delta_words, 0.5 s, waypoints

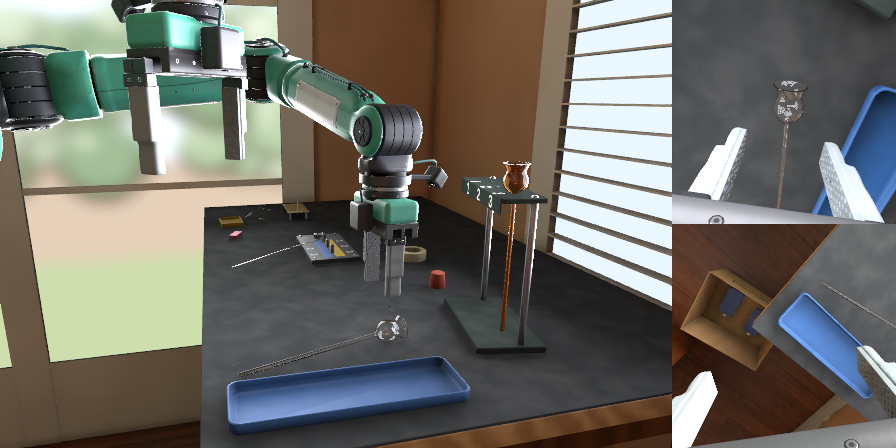R -134 53 485, 0 100 0, 41 0 91, 110. L 65 252 664, -1 100 -4, 35 -3 -94, 58. Camera 347, 0 25 97, 100 0 0

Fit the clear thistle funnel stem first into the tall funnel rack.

R right 0 tipaway 0 L right 10 down 78 near 3 tipnear 2 ccw 5 tipleft 10
